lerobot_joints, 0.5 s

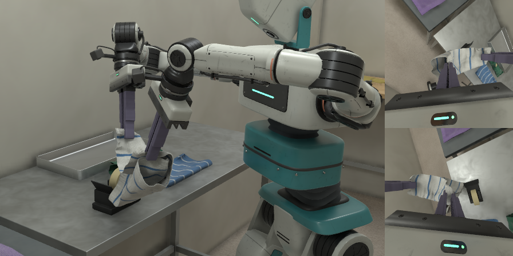R joints 91 36 -69 97 -83 89 60, 495 -77 1045, 12 37 -92, 6 -93 -37, 12. L joints 118 38 -105 97 -62 67 54, 493 77 1044, 13 -38 -92, -5 -93 37, 3. Torso joints 335. Base. Camera 943 1153 1446, -44 -85 -28, -89 45 3
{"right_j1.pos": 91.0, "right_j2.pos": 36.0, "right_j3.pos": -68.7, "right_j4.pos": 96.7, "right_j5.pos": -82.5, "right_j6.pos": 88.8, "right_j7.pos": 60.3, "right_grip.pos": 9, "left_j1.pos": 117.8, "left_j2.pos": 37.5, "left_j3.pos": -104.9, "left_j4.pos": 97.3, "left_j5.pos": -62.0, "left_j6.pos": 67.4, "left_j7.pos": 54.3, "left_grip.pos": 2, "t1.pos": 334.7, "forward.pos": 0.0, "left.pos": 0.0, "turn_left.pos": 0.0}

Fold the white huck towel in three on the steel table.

{"right_j1.pos": 91.0, "right_j2.pos": 36.3, "right_j3.pos": -68.6, "right_j4.pos": 96.9, "right_j5.pos": -82.5, "right_j6.pos": 88.8, "right_j7.pos": 60.4, "right_grip.pos": 6, "left_j1.pos": 117.8, "left_j2.pos": 37.2, "left_j3.pos": -104.9, "left_j4.pos": 97.3, "left_j5.pos": -62.0, "left_j6.pos": 67.3, "left_j7.pos": 54.6, "left_grip.pos": 3, "t1.pos": 334.7, "forward.pos": 13.9, "left.pos": -0.9, "turn_left.pos": -12.4}
